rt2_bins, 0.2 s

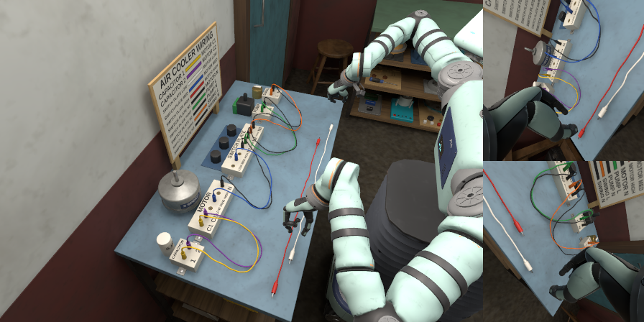R 413 -322 901, -30 -38 -88, 95 -2 -31, 13, tips 13 22 104, 13 57 105, 6 37 62. L 429 287 901, -18 38 -91, -98 3 21, 12, tips 13 -22 104, 13 -57 105, 6 -37 62. Base. Camera 416 685 1581, 26 -63 -74, -93 -36 -2

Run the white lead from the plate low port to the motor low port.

0 128 128 122 129 126 128 215 128 128 128 128 128 128 128 128 128 127 128 122 128 127 128 217 128 128 128 128 128 128 128 128 128 128 128 128
